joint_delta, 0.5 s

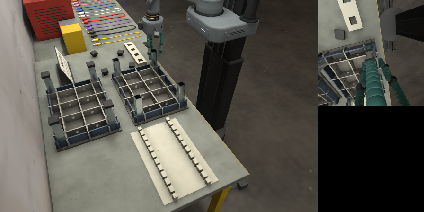R joints 68 -98 34 127 -6 23 85, 377 1 116, -1 -1 -100, -87 -49 1, 49. Torso joints 873. Base. Camera 808 994 783, -30 -65 -70, -91 42 0

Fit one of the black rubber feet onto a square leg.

R463562402473463647434500 B500500500
